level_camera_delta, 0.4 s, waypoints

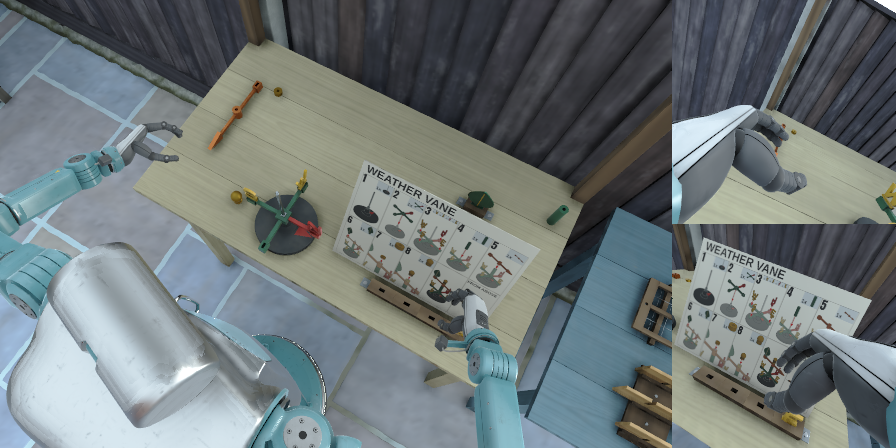R 236 1107 207, -37 91 19, 48 2 88, 42, tips 15 18 124, 24 75 125, 6 75 126. L -420 1115 633, 93 37 -1, -1 0 -100, 56, tips 15 -11 124, 21 -82 126, 4 -83 125. Base. Camera 1266, -1 94 35, 100 1 0

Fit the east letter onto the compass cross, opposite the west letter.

R546567471499504494500t500500500i500500500m500500500 L500500500500500500501t500500500i500499500m500500500 B500500500
